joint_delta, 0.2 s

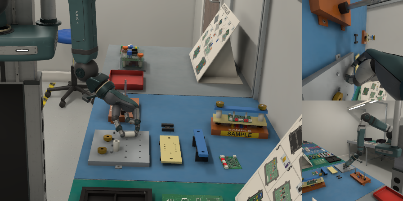R joints -60 54 123 -48 -57, 338 438 28, 65 11 -75, -21 98 -4, 14, tips 15 26 124, 15 65 125, 6 44 63. Torso joints 748. Base. Camera 1737 320 679, -93 12 -36, 11 99 4

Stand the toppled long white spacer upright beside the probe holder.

R500500500500500503t500497500i500503500m500500500
